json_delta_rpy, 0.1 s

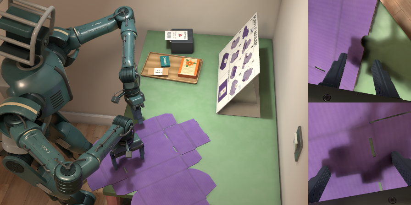R 418 -163 15, 5 -7 -100, -82 -57 0, 105. L 419 40 46, 19 -29 -94, -54 77 -34, 43. Base. Camera 713 -1127 1391, -13 68 -72, 99 15 -3

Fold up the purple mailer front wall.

{"right": {"position": {"x": 0.0, "y": 0.1, "z": 0.0}, "rotation": {"roll": -0.3, "pitch": 0.1, "yaw": 0.0}}, "left": {"position": {"x": 1.6, "y": -2.3, "z": -3.4}}}
